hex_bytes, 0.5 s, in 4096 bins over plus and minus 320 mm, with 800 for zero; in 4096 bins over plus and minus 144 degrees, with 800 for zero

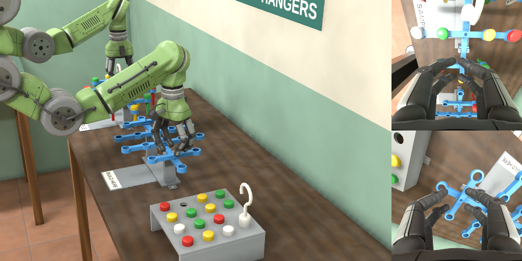R -62 612 1239, 0 100 1, -81 0 59, 32, tips 18 -24 147, 18 24 147, -18 23 146, -18 -24 147. L -265 574 1689, -1 100 0, 92 1 39, 3, tips 18 9 147, 18 -9 147, -18 -10 147, -18 10 147. Base. Camera 1584, 0 41 91, 100 0 0

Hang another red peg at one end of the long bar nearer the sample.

AA75DE88D8017FB95BC018008008008008008008008008008008008007FE8007FF800800800FA9800800800800800800800800800800800800800800800
